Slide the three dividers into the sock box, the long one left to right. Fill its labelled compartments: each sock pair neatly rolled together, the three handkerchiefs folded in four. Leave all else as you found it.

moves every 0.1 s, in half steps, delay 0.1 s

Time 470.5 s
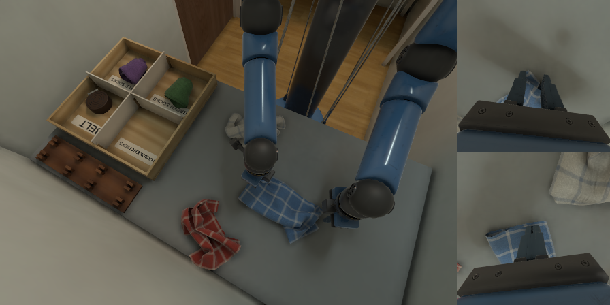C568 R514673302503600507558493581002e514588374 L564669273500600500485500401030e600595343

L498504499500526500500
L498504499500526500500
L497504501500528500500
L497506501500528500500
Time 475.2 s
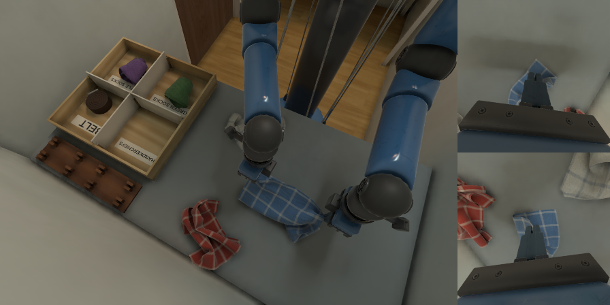C568 R510651297496600491554510584002e514592383 L560651267496599491447490416002e600595343

R496446502493496505500 L503448506495498504500
R499448502493496505500 L505450507495496504500
R499452502493498505500 L505454507493496505500
R500456504493498505500 L505456507493498505500
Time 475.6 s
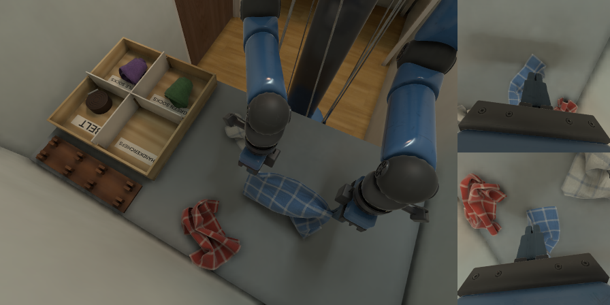C568 R509639298492599485551517585002e514593386 L561640269493599486449484415002e602595347

R500460507495498504500 L506458510494500503500
R501462510495500504500 L506462513494500503500
R503462511493500505500 L506462513493500505500
R505462515493500505500 L508462514493498505500
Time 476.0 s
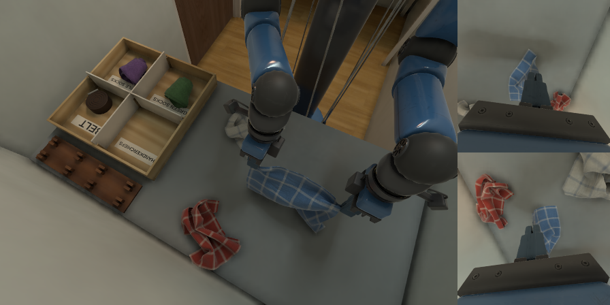C568 R509630300489597480550522584002e515594389 L562631271489598481450478416002e604596351

R506462517493500505500 L509464517493498505500
R508464518493498505500 L510464519493500505500
R510466522494498503500 L510466522494500503500
R512468523494500503500 L510468522494500503500
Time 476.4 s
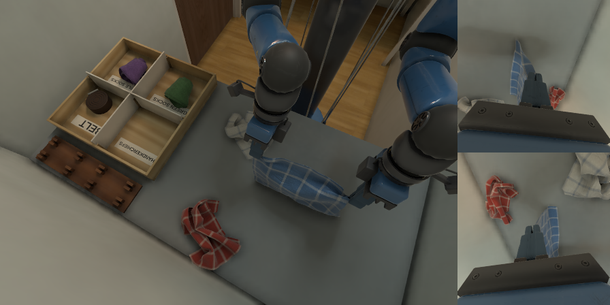C568 R511622304486596475548529583002e516595393 L564622275486596475452471417002e607596356

R511470525493500505500 L512470523493500505500
R512472528493500505500 L514470524493500505500
R515472530494500503500 L513472526494498503500
R514474531494500503500 L513474529494498503500
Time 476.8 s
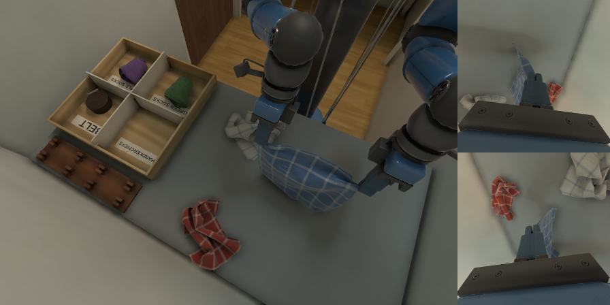C568 R514615309483594469547535581002e516596399 L567616280483594470453465419002e610596362

R515476530494498503500 L513476526493500505500
R509486517 L507486516
R503496506499500502500
hold
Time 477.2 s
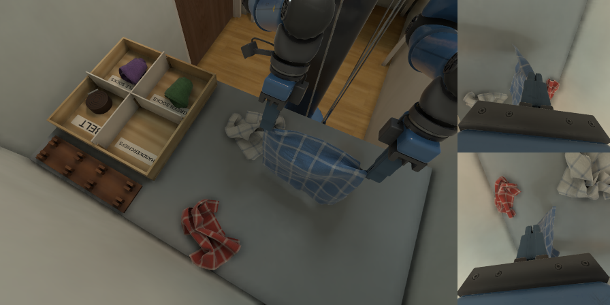C568 R516611314481592466546539580002e516596403 L569612285481592466454461420002e613596367

hold
R499500497 L500500500
hold
hold
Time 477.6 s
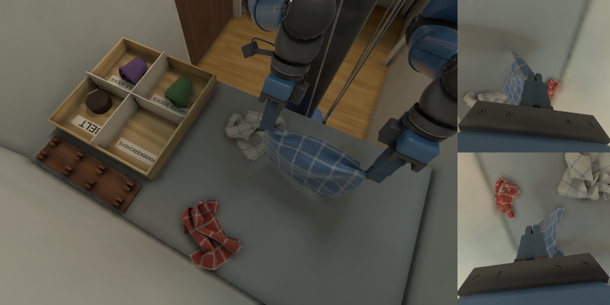C568 R516611314481592466546539580002e516596403 L569612284481592466454461420002e613596367

L501498503
L502500501
hold
L500500500
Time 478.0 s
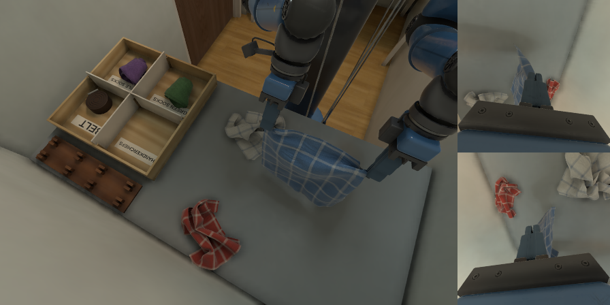C568 R516611314481592466546539580002e516596403 L569612285481592466454461420002e613596367

hold
hold
hold
hold
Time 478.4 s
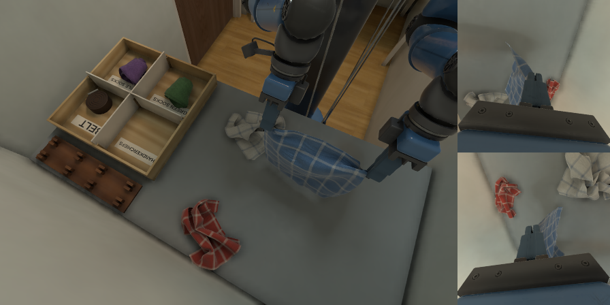C568 R516611314481592466546539580002e516596403 L569612285481592466454461420002e613596367

hold
R500500500
R499504497503500499500 L500502496501500498500
R497508494 L501506491503500499500
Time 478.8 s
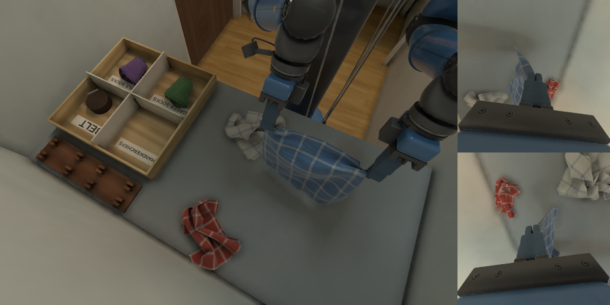C568 R516611314481592466546539580002e516596403 L569612285481592466454461420002e612596366

R495510493504500498500 L498508487505500499500
R494512490504500498500 L499510486
R493512489504500498500 L497512485504500498500
R493512489504500498500 L496512486504500498500
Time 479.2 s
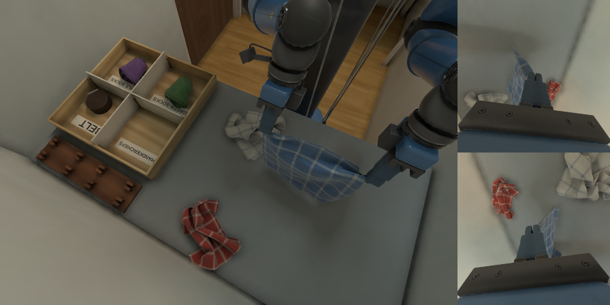C568 R515614312483593469546536581002e516596400 L569614282482593469454464419002e611596363

R494514487504500498500 L496512486504500498500
R494514487503500499500 L495514485504500498500
R494514487503500499500 L493514484
R492516486505500499500 L493514484504500498500
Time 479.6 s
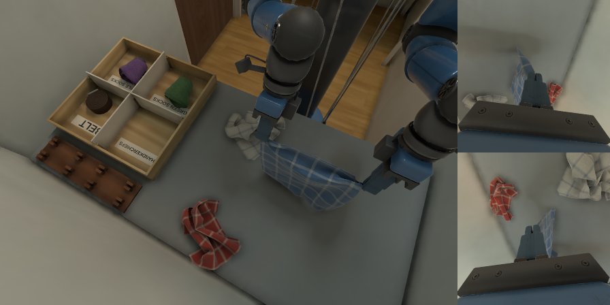C568 R514617309484594471547533582002e516595398 L568617278484595472453468418002e609596359

R490518485506500497500 L491516483504500498500
R489518482505500496500 L489518482505500499500
R490520481504500498500 L489518482506500497500
R489520480505500499500 L489520480505500496500
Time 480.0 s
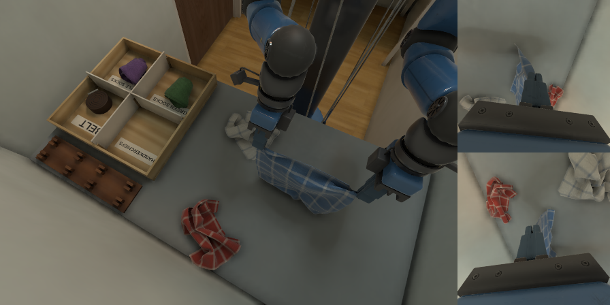C568 R511621305486596475548528583002e515595393 L566621275486596476453472417002e606596354

R487522479506500497500 L487522479505500496500
R487522479505500496500 L487524479506500497500
R487524479505500496500 L488524477506500497500
R488524477506500497500 L488524477505500499500
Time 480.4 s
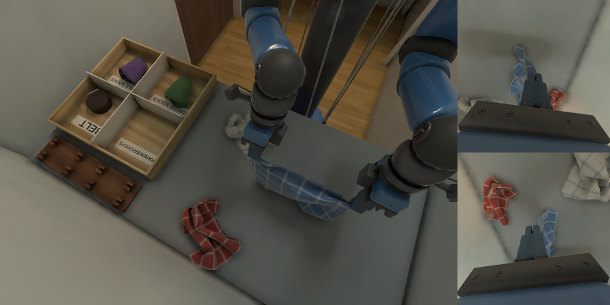C568 R509626301488597480548523584002e515593388 L563626270489597480452477415002e603596348

R487522479506500497500 L487522479504500498500
R487522479504500498500 L487522479504500498500
R487522479504500498500 L487522479504500498500
R488522477504500498500 L487522479504500498500
